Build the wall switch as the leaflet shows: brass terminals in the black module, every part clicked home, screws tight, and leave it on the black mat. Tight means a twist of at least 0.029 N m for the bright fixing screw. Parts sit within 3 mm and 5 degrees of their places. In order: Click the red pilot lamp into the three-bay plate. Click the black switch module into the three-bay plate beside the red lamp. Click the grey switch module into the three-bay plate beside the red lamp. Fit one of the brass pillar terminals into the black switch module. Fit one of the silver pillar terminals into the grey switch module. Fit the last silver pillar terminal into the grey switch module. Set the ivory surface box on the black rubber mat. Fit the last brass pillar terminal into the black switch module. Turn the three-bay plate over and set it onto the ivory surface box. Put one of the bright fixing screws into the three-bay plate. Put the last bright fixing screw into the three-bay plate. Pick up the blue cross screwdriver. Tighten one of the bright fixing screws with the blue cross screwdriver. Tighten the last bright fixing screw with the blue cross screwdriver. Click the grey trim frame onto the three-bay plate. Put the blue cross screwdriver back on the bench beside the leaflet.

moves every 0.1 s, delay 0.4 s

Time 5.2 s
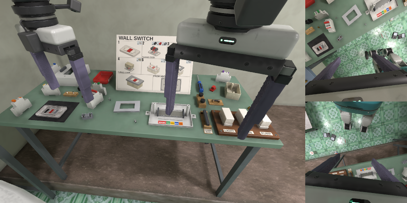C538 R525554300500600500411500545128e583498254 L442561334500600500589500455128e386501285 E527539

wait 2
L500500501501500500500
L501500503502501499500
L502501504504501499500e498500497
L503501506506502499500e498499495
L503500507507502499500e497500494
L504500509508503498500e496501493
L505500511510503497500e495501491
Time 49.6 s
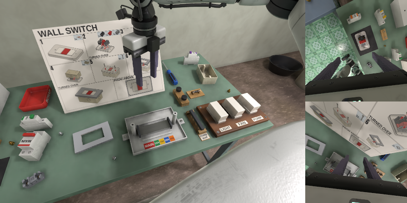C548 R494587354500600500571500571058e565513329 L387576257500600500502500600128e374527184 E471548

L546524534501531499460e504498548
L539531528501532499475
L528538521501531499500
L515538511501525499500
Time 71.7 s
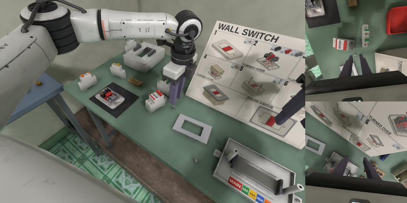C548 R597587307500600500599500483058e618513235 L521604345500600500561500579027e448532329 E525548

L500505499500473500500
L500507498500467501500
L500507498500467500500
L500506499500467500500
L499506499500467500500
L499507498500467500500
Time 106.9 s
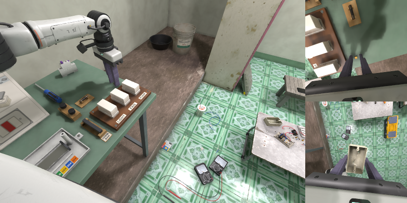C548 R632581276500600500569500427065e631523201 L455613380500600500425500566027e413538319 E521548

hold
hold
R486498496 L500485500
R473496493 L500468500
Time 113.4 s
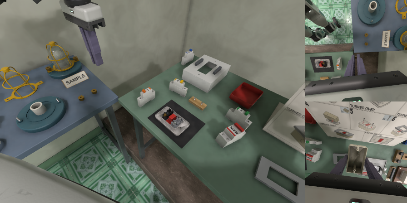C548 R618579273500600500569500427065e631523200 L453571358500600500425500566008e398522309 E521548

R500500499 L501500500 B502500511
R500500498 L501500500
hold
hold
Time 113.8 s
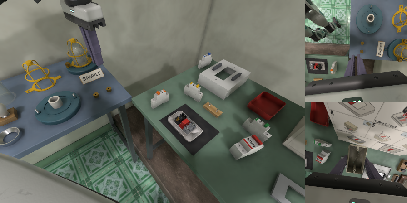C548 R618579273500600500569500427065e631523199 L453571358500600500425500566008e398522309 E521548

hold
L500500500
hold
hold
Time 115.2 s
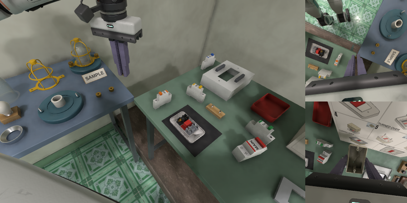C548 R618579272500600500569500427065e631523199 L484578346499600500403499524008e413521317 E521548

L554513478500475500500
L553514478500475500500
L549518481500475499500
L541523484500476499500
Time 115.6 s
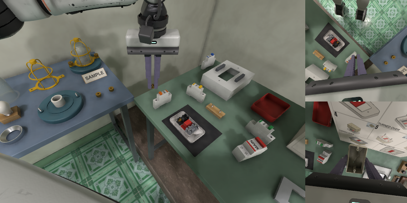C548 R618579272500600500569500427065e631523199 L509584336499600500401500486008e432519322 E521548

L525527490500480499500
L510527496500485499500
L502518500500491499500
hold
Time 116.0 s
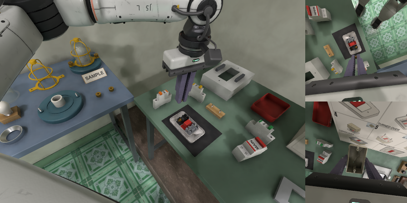C548 R618579272500600500569500427065e631523199 L528593328499600500412499452008e452522322 E521548

hold
hold
hold
hold
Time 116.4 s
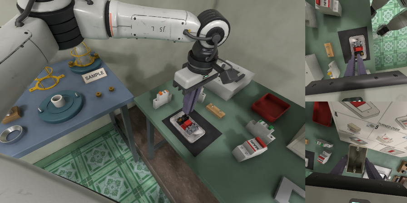C548 R618579272500600500569500427065e631523199 L530599328500600500418500442008e455525322 E521548

hold
L500507499
L500514498
L500514498
L500511499
L500509500
L500508500
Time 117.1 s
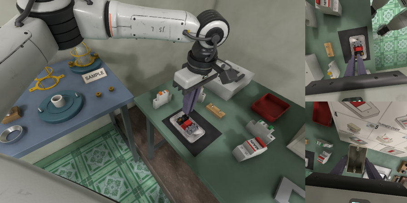C548 R618579272500600500569500427065e631523199 L530601328500600500418500442008e455527323 E521548

hold
hold
L500500500
hold
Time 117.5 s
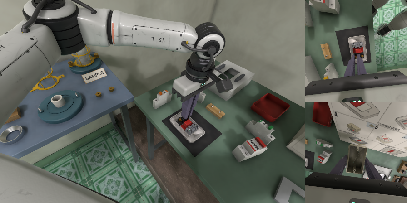C548 R618579272500600500569500427065e631523199 L530606327500600500418500442008e455529323 E521548

L500500500500501500510
hold
hold
hold
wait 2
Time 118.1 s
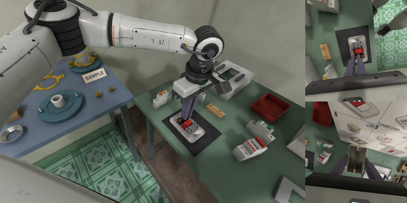C548 R618579272500600500569500427065e631523199 L530606327500600500418500443019e455529323 E521548

L500494500
L500489499500500500481
L500492499
hold
L500500500
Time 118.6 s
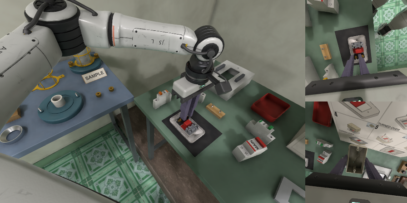C548 R618579272500600500569500427065e631523199 L530605327500600500418500443018e455528323 E521548

hold
hold
hold
hold
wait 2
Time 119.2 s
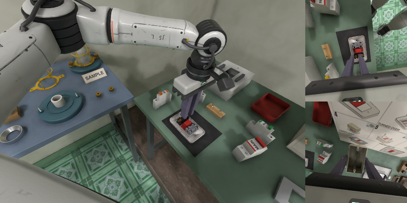C548 R618579272500600500569500427065e631523199 L530603327500600500418500443018e455527323 E521548

L500501500
L500504500
L500508500
L500510500
L500511500
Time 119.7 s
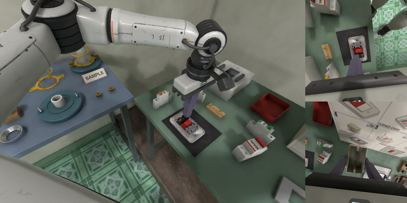C548 R618579272500600500569500427065e631523199 L530603327500600500418500443000e455527323 E521548

L500514500
L500517500
L500518500
L500517500
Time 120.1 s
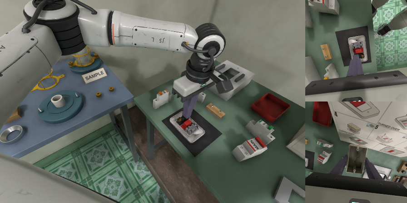C548 R618579273500600500569500427065e631523199 L530605327500600500418501443000e455528323 E521548

L499511500
L499505500
L500504500
hold
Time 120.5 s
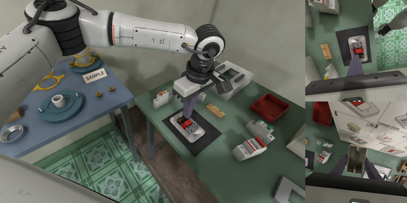C548 R618579273500600501569500427065e631523200 L530605328500600501418501443000e456529324 E521548

L500504500
hold
L500501500
L500489500
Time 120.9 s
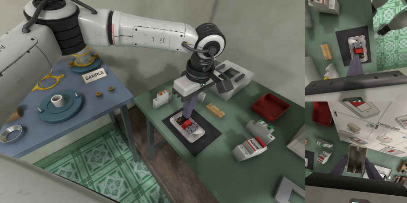C548 R618579272500600500569500427065e631523199 L530605327500600500418500443000e455528323 E521548

L500476500500503500540
L500476500500515500540
L500486500500528500540
L500491500500534500540
L500491500500534500540
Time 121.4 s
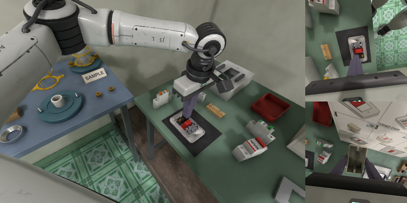C548 R618579272500600500569500427065e631523199 L530602327500600500417500444000e455526322 E521548

L500491500500534500540
L500492500500534500540e500494499
L500494500500534500540e499495499
L499495500500534500540e499499500
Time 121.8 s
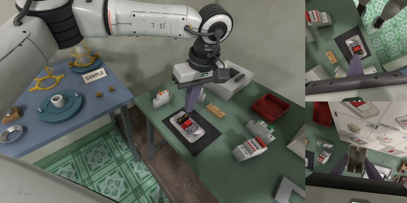C548 R618579272500600500569500427065e631523199 L530595327500600500402500482000e455524322 E521548

L499497500500534500539
L499498501500535500500
L499501500500535500500
L498503500500534500500
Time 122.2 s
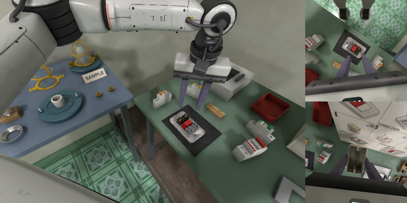C548 R618579272500600500569500427065e631523199 L530592327500600500406500533061e455523322 E521548

L498505500500534500500
L498506500500534500500
L498507500500534500500
L497508500500534499500
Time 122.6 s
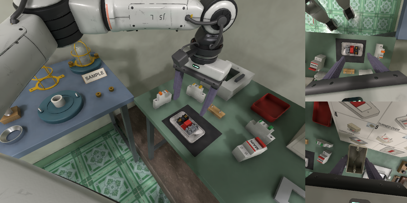C548 R618579272500600500569500427065e631523199 L529591327500600500435500576089e454525323 E521548

L497509499500534499500
L497509500500534500500
L498508500500534500500
L498509500500534500500
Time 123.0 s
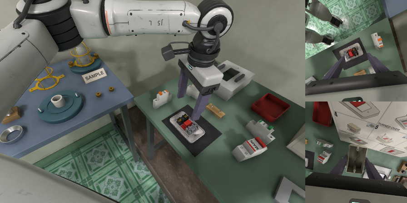C548 R618579272500600500569500427065e631523199 L528594327500600500481500598089e453527323 E521548

L498509500500534500500
L497509500500534500500
L497509500500534500500
L497508500500532500500
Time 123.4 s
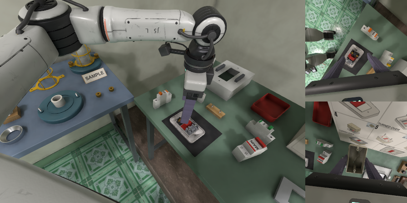C548 R618579272500600500569500427065e631523199 L527599327500600500538500592089e452530324 E521548

L499505500500520500500
hold
hold
hold
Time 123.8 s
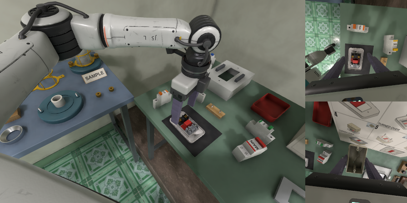C548 R618579272500600500569500427065e631523199 L526602327500600500578500562089e451533324 E521548

hold
hold
hold
L499511500
L499523501
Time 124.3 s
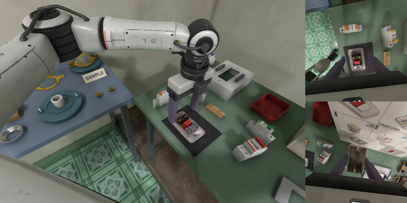C548 R618579272500600500569500427065e631523199 L526603327500600500582500557089e451533324 E521548

L499526501
L500521501
L500512500
hold
L500500500
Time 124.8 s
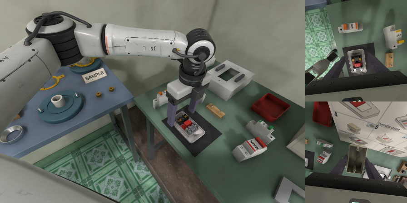C548 R618579272500600500569500427065e631523199 L525610327500600500582500557089e451537324 E521548

L500500500501499500475
hold
L500500500500500500500
hold
hold
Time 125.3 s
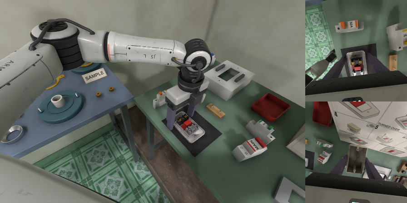C548 R618579272500600500569500427065e631523199 L526613327500600500582500558089e451539324 E521548

hold
hold
L500500500500500500492
hold
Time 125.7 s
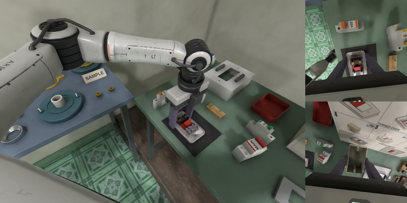C548 R618579272500600500569500427065e631523199 L526613327500600500582500558071e451538324 E521548

hold
R487501507500495500500 L500486500
R474502515500489500500 L500469500e499482500
R462502522500484500500 L500455500e499473499
R455503527500481500500e495483537 L498448499e498473499
R451504529500480500500e492481543 L487447499e488475498
R449504530501479500500e488484546 L473453498
R448505530500479501500e485489547 L457469496
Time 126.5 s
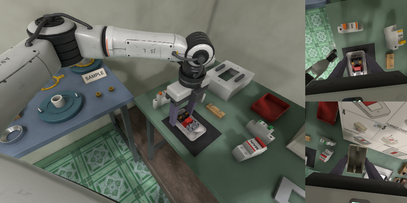C548 R611580277500600500576500435065e631520207 L525605327500600501581500558071e450532324 E521548

R448504530500479501500e481489547 L446483496
R449504530501479501500 L441490496
R449504530501479501500 L440492495
R449504530500479500500 L441492494
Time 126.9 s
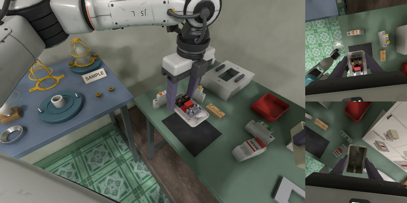C548 R589582289501600500593499462065e625513227 L517584327500600501582499558071e439523323 E521548

R449504531501479500500 L441492495
R449504530501479501500 L440492495
R450506529501479501500e461502537 L441492495
R454514528501477500500 L446493495
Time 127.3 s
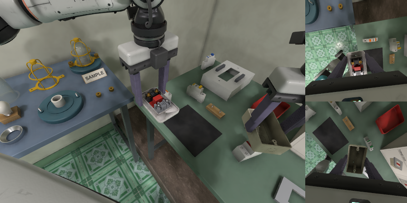C548 R564584304501600499600499498065e613510249 L489578324501600501582499558071e414523318 E521548

R460523525501476500500 L452494496
R476534515501478501500 L461495497
R492540506501482500500 L472496497
R500536502501487500500 L486498499
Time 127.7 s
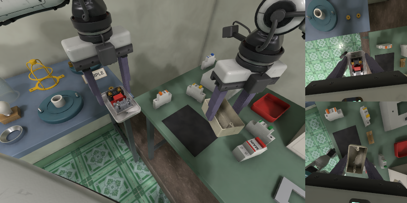C548 R542588317500600500595500531065e596512266 L464575322501600501581499558071e392526306 E521548

R501526500500491500500 L495499500
R501519500
R501514500
R501507500 L501500500
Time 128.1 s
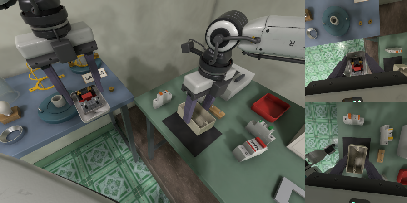C548 R535603321500600500583500556065e590521272 L451573321500600501581499558071e383529297 E521548

hold
R500500500500500500500
hold
R500500500500500500518
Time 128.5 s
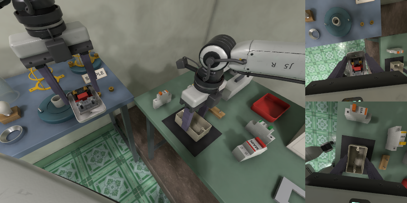C548 R535609321500600500581500559065e590525273 L451573321500600500581500558071e383529297 E521548

hold
hold
hold
hold
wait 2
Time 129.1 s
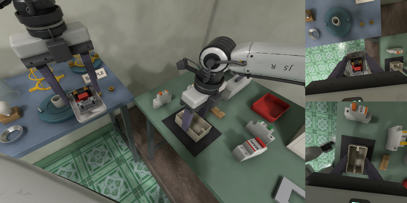C548 R535609321500600500581500559076e590525273 L451573321500600500581500558071e383529297 E521548

hold
R500485500 L515499497494493495500e504496504
R500469500502498501507 L531498493489485490500e508495508
R498459502508489507500 L541498491486480487500
R497456503513480513500 L545497490485479484500
R498455500515476516500 L548496490485480481500
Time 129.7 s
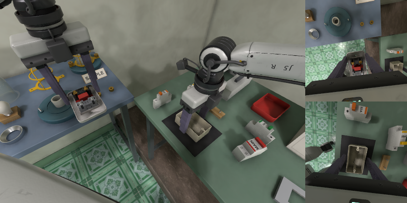C548 R535609321500600500581500559083e590524273 L452573320501600499581500559071e384528298 E521548

R499457494515476518500 L550496492486481479500
R503463486513478521500 L552495492487484476500
R507468479512480523500 L553493492487487474500
R507473478512485526500e540529447 L553492491487490472500
